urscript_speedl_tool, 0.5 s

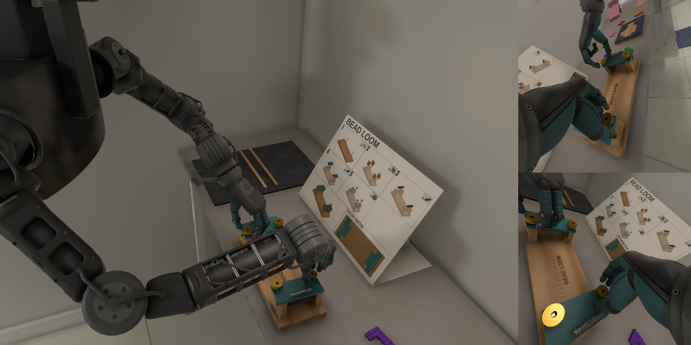R 127 770 720, 0 100 -1, 49 1 87, 36, tips 15 21 124, 24 72 125, 6 72 126, -10 41 66. L -26 769 875, -1 100 0, -88 -1 48, 36, tips 15 -21 125, 23 -72 126, 7 -72 125, -10 -41 66. Base. Camera 866, 0 56 83, 100 0 0

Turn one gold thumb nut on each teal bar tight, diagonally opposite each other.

speedl(in_tool([-0.003, 0.001, -0.001, 0.00, 0.00, -1.07]), a=5) # right
rq_move(161) # right
set_thumb([0.000, 0.000, 0.000]) # right
set_index([0.000, 0.000, 0.000]) # right
set_middle([0.000, 0.000, 0.000]) # right
set_ring([0.000, 0.000, 0.000]) # right
speedl(in_tool([0.000, 0.001, -0.002, 0.01, 0.00, -1.06]), a=5) # left
rq_move(158) # left
set_thumb([0.000, 0.000, 0.000]) # left
set_index([0.000, 0.000, 0.000]) # left
set_middle([0.000, 0.000, 0.000]) # left
set_ring([0.000, 0.000, 0.000]) # left
set_base([0.000, 0.000, 0.000])
